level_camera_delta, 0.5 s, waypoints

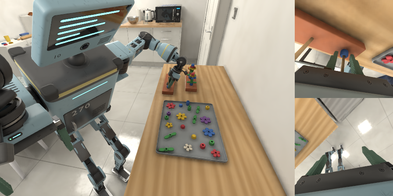R -238 284 171, 0 100 0, -64 0 -77, 110. L 138 592 986, -42 91 -3, 5 -1 -100, 36. Base. Camera 1429, -3 58 81, 100 5 0

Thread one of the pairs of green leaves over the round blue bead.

R500500500 L497396474501495494500 B500500500
